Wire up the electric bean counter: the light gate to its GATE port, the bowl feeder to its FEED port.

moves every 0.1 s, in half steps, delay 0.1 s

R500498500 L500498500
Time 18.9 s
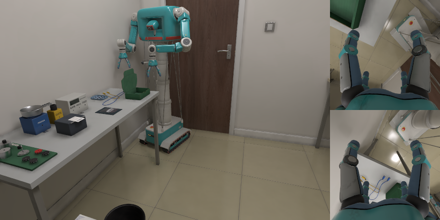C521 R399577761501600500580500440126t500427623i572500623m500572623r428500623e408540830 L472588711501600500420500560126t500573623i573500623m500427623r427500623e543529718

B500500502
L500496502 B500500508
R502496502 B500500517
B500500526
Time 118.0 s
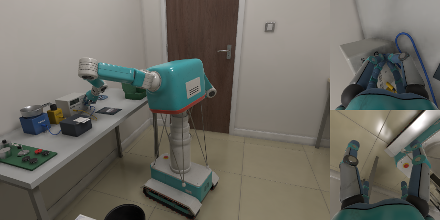C521 R523692681500600499443500418126t500427623i572500623m500572623r428500623e593627697 L360611597435569533575552541002t500509620i501500621m500494622r484500622e402538518

L489498504
L494498501
L498498500
L500498498
L503498497
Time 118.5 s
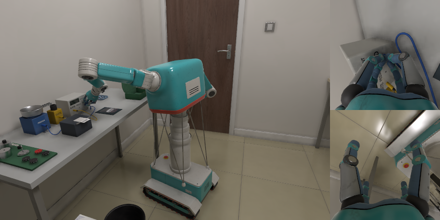C521 R523692682500600499443500418126t500427623i572500623m500572623r428500623e593627697 L360611597435568533575552541002t500509620i501500621m500494622r484500622e402538518

Lt500472475i462500449m500541450r543500455
Lt500476480i465500459m500538459r539500464
Lt500475478i464500456m500539456r541500461
Lt500472475i462500449m500541450r543500455
Lt500474478i464500455m500539455r541500460
Lt500487490i479500478m500524478r528500479
Lt500506500i509500498m500496497r504500496
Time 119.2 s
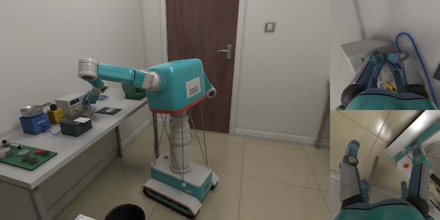C521 R523692682500600499443500418126t500427623i572500623m500572623r428500623e593627697 L360611597434568533575552541002t500509620i501500621m500494622r484500622e402538518

Lt500515503i523500502m500482501r492500501
Lt500516503r490500501
Lt500515504r489500503
Lt500506502i509500502r494500502
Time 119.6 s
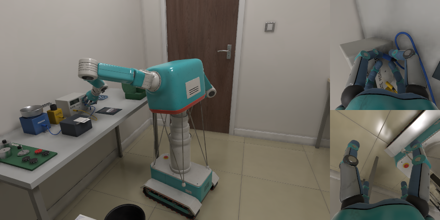C521 R523692682500600499443500418126t500427623i572500623m500572623r428500623e593627697 L360611597434568533575552541028t500523622i518500622m500481622r478500622e402539517

Lt500500501m500494502r499500501
Lm500493502
Lt500498499
L500496500m500492503r501500499
L500494500m500491503
L502486498m500491503
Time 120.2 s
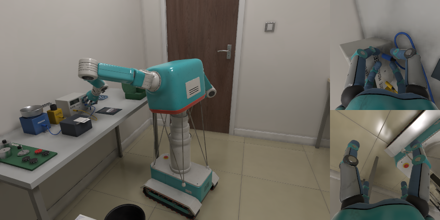C521 R523692682500600499443500418126t500427623i572500623m500572623r428500623e593627697 L360611597434568533575552541032t500525623i524500623m500479622r476500623e402538517

L509474496m500490503
L515460495500504500500
L524446495500510500500
L532434495500518500500m500503499
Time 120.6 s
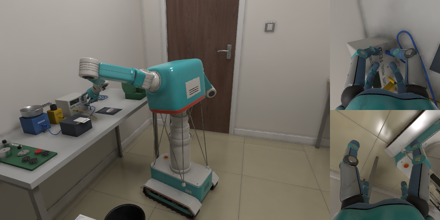C521 R523692682500600499443500418126t500427623i572500623m500572623r428500623e593627697 L363603596436568535576552539041t500525623i524500623m500470625r476500623e406537512

L536426495500526500500m500505498
L537424498500532502500m500506498
L536426502500536502500
L534430503500534500500
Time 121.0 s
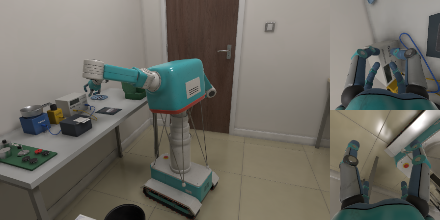C521 R523692682500600499443500418126t500427623i572500623m500572623r428500623e593627697 L371590596443568547582553523037t500525623i524500623m500475623r476500623e413537503

L530438502498528500500
L526446504498520500500
L521456505500512500500
L516470503500506500500
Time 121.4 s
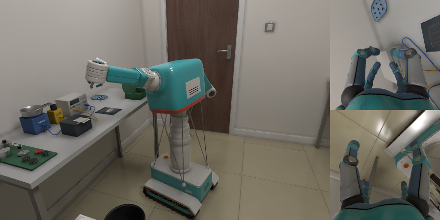C521 R523692682500600499443500418126t500427623i572500623m500572623r428500623e593627697 L378576597453568557585553507036t500525623i524500623m500476623r476500623e419539497

L508484502
hold
hold
hold
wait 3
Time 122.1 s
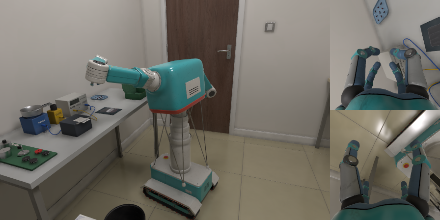C521 R523692682500600499443500418126t500427623i572500623m500572623r428500623e593627697 L378574598454568557585553506036t500525623i524500623m500476623r476500623e420538497

hold
hold
hold
L502498498
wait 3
L500498500
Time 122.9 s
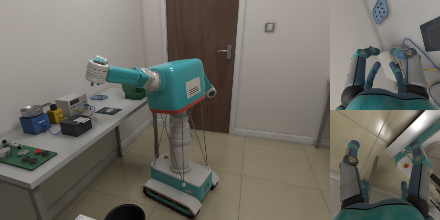C521 R523692682500600499443500418126t500427623i572500623m500572623r428500623e593627697 L379574597454568557585553506036t500525623i524500623m500476623r476500623e420539497

hold
hold
hold
hold
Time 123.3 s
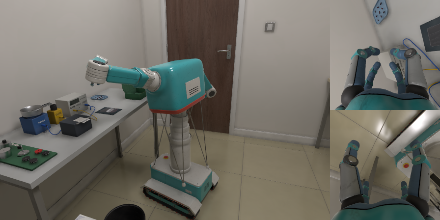C521 R523692682500600499443500418126t500427623i572500623m500572623r428500623e593627697 L379574597454568557585553506036t500525623i524500623m500476623r476500623e420539497

done
